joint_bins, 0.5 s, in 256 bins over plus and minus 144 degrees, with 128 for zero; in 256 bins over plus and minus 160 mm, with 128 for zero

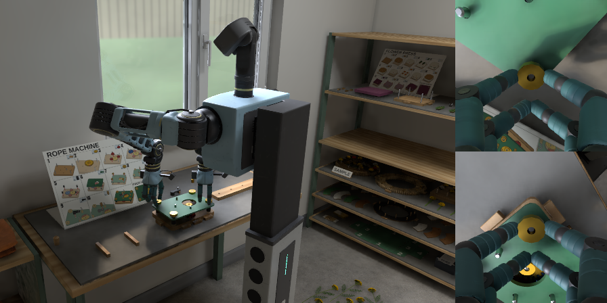R joints 35 31 -80 127 -140 100 137, 252 -52 78, 0 0 -100, -64 77 0, 24, tips 18 -19 130, 19 20 131, -19 7 126, -19 -7 126. L joints 94 25 -126 105 -97 56 -163, 398 90 79, 0 0 -100, -44 90 0, 23, tips 19 19 130, 19 -20 131, -19 -6 127, -19 6 127. Torso joints 763. Base. Camera -686 1075 820, 56 -76 -34, -79 -61 4

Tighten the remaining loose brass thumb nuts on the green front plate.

134 128 121 129 131 125 101 87 128 120 129 128 137 129 128 141 131 128 115 131 127 130 129 130 126 129 161 89 128 138 129 128 115 130 128 112 132 128 145 132 128 128 128 128
